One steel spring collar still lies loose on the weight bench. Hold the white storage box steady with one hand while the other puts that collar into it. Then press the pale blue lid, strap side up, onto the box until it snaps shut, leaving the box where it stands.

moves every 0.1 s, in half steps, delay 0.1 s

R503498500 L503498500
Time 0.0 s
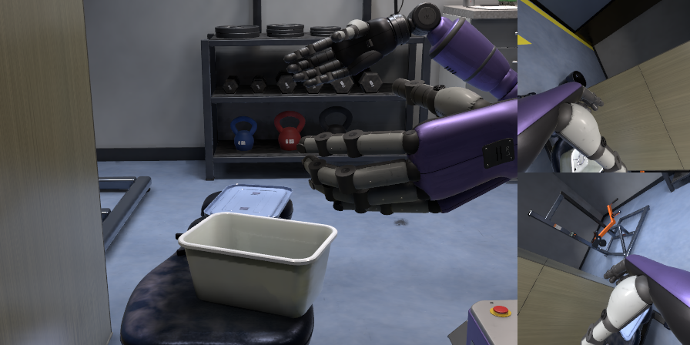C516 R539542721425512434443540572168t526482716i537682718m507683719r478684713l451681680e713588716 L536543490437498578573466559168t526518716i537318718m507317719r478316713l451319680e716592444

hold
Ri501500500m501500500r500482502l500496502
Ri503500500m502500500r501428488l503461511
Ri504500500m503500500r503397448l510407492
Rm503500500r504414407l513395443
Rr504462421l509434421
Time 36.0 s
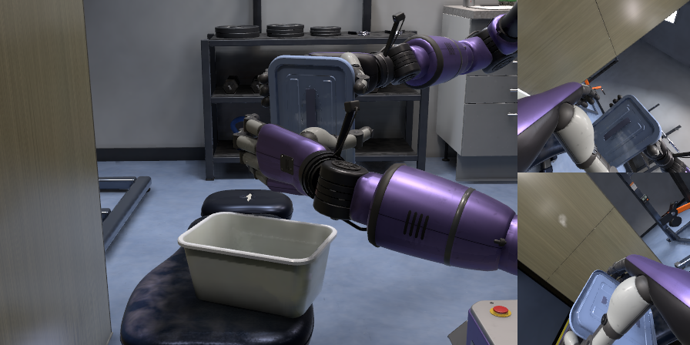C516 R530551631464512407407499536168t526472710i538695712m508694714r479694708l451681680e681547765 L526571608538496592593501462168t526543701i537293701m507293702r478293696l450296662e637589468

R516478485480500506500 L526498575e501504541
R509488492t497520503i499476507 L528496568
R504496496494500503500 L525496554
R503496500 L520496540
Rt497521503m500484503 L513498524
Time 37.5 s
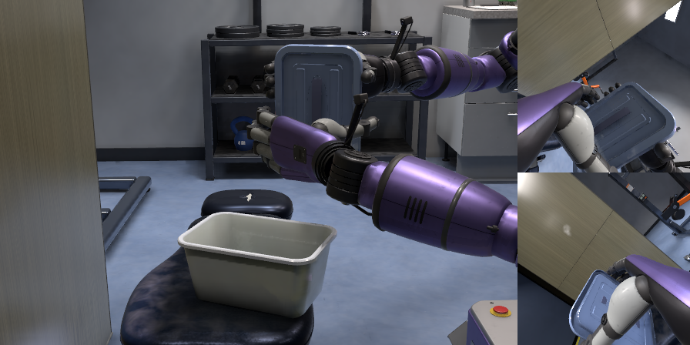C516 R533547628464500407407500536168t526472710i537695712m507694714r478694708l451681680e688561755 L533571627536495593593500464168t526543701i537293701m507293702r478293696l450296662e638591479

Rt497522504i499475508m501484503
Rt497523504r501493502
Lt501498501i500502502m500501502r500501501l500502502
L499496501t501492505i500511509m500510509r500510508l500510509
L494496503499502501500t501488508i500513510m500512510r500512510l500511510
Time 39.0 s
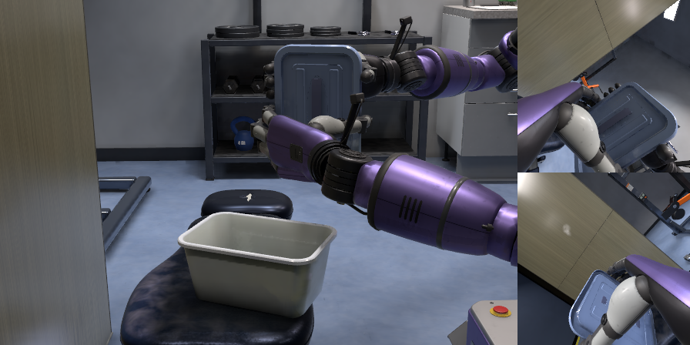C516 R533547628464500407407500536168t527472710i537695712m507694714r479694708l451681680e688560755 L532571628538495593593501462168t528531709i537307712m507309714r478309709l451314677e637590480

R503498500500500500500t495522504i499475508m500483504r500492502 Lt498478504i499524508m500514504r500507502
hold
Rm500484503
hold
Lt497479503i500526507r501508502
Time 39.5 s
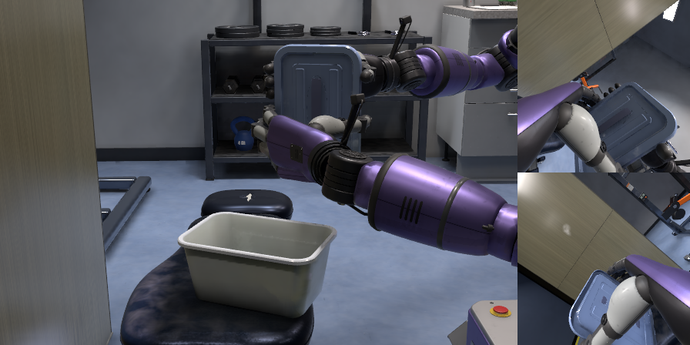C516 R533547628464500407407500536168t527472710i537696712m507694715r478694708l451681680e688560756 L532571628537495593593502463168t528530710i537306712m507308715r478309709l451318679e637590480

Rt498512503i500487505m500492502r500496501
Rt500500499i500499500m500499500r500499500 Lt496480503
Rt500498499i500501499m500501499r500501499l500502499
Rt500497497i500502498m500502498r500503498l500503498
Rt499497497i500503497m500503497r500504497l500504497
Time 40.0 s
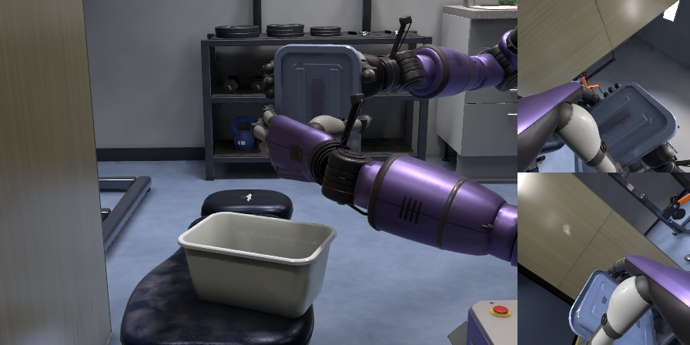C516 R533547628464500407407500536168t528470709i537698711m507696714r478695707l450683679e688560756 L532571628538495593593501462168t528530710i537307712m507308715r478309709l451318679e637590480

Rt497495496i500506494m500507494r500508494l500512492
Rt505489494i499505492m500507492r500508492l499522483 Lt495481503i500526508m501514503
Rt500490495i500509491m500510490r500509492l499521484
Rt498493496i500505495m500506494
Rt496497499i500503499m500503498
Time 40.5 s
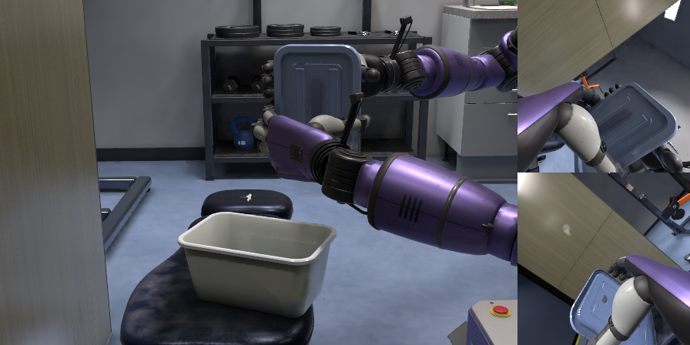C516 R533547628464500407407500536168t529458702i537707701m507707703r478706697l451700666e688560755 L532571628537495593593501463168t528530710i537306713m507308715r478309709l451318679e637590480

Rt499499499i500499501l500502498
Lt494482502r501509503
hold
hold
Lt495482503r500510503
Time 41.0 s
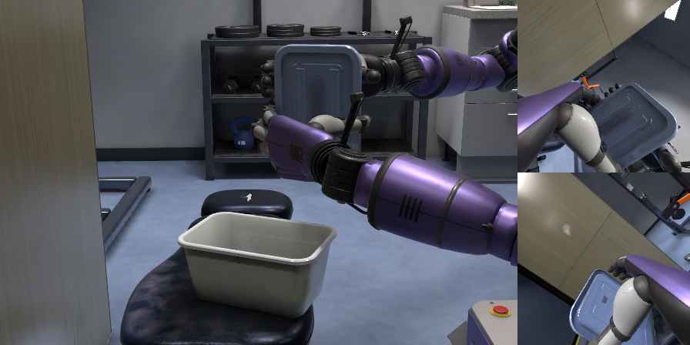C516 R533547628464500407407500536168t527458702i537707701m507708702r478708696l451702664e688560755 L532571628537495593593500463168t527530709i538307713m507309715r479309709l451318679e637590480

hold
hold
R504500501 L501498499
R508500511 L497498489
R514498526 L490498473
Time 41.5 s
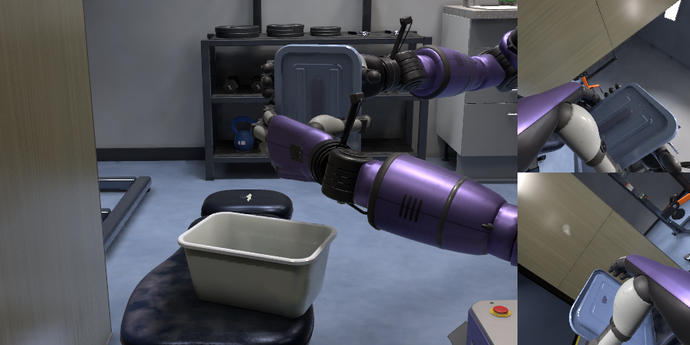C516 R533547628464500407407500536168t527458702i537707701m507708702r478708696l451702664e688560755 L532571627537495593593500463168t527531709i537307713m507309715r478310710l451318679e637590480

R518498541501500501500 L483500457499500501500
R522498554504496501500 L479500448497504506500
R522500562510492501500 L476500448496508513500t495483503i499526507r501510503
R519500562517486503500 L476500456493514518500
R517500559524482504500 L478500466490518521500
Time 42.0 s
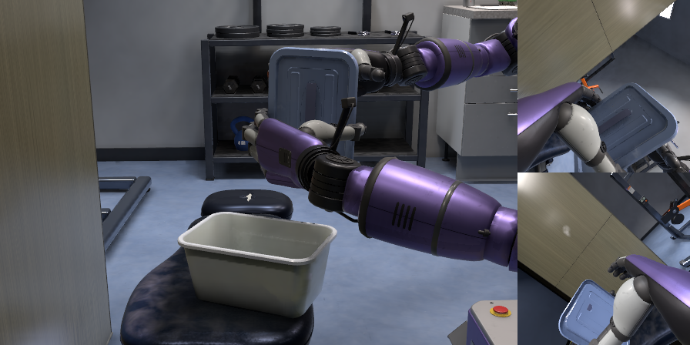C516 R538547640466505406406498534168t527458702i537707701m507708702r478708696l451702664e696549764 L527572617540499592592504460168t526531709i537307713m507309715r478310710l451318679e634588475

R514500557527480504500 L479498473490520524500
R514502554528480506500 L482498476489520525500
R517502557530480504500 L482498476487520527500
R519500559531480503500 L480500474486520528500
R521500561531480503500 L480498474487518527500t495483503r500510503
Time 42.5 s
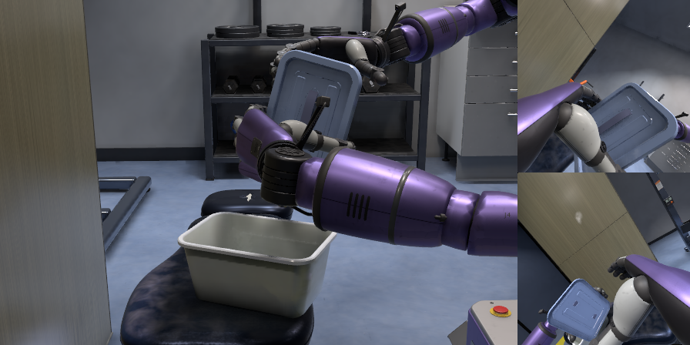C516 R542550654482526405402488515168t526458702i537707701m507708702r478708696l451702664e691516781 L523574608554517582580520443168t526532709i537308713m507310716r479310710l451318679e617578475

R522500560531480503500e472398520 L482498476487518527500
R521502561533480504500 L483498477486520528500
R522502557533480504500 L483496477486520528500
R518500552528482506500 L483498474486520528500
R515502544524486504500 L483498474486520528500
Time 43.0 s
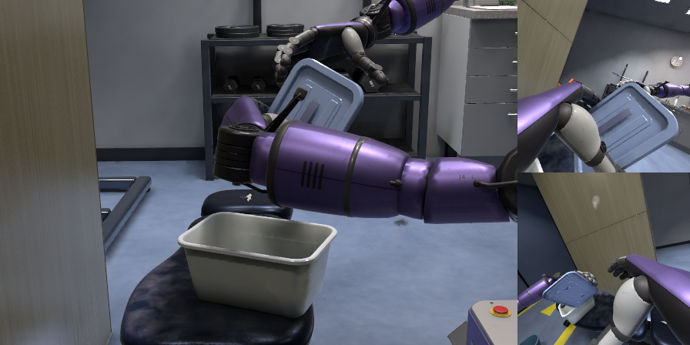C516 R547552671499554416402483490168t526458702i537707701m507708702r478708696l451702664e687488787 L517576600562542567558533425168t526532708i537309713m507310716r478311710l451318679e601564477

R513502530518490502500 L485498476486520528500
R510500518510494501500 L486500477484520530500r501511503
R507498510504498501500 L485498476484520530500
R506498503 L486498474486520528500
L487498476486520528500
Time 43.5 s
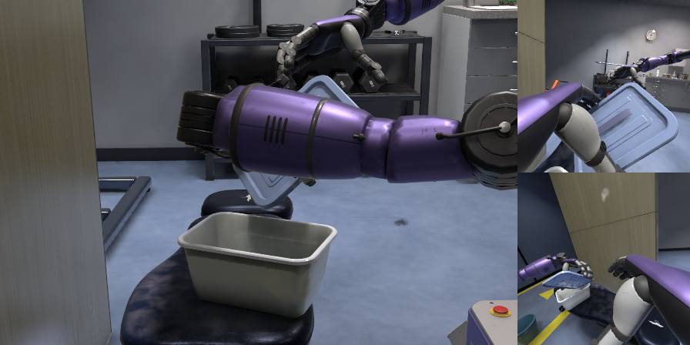C516 R549554677504563423403483482168t526458702i537707701m507708702r478708696l451702664e687483787 L513578593560563550535536414168t526532708i537309713m507310716r478311710l451318679e587548480

L489500477487520530500
L489498477487520530500
L489500474486520528500
L487504473487520527500
L487510470487520527500
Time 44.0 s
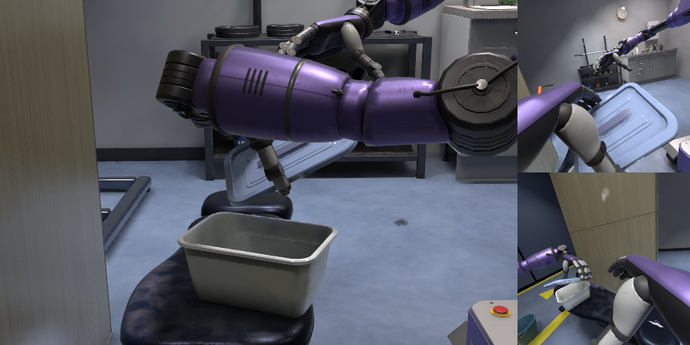C516 R549554677503563423403483482168t526458702i537707701m507708702r478708696l451702664e687483787 L508581584547583529505531405168t526532708i537309714m507310716r478311711l451318679e580536482

L486520463489520528500e474448520
L482526456489520528500e477452517
L479532450489520528500t496482503i499526507
L480534452489520525500
L480536452487520527500
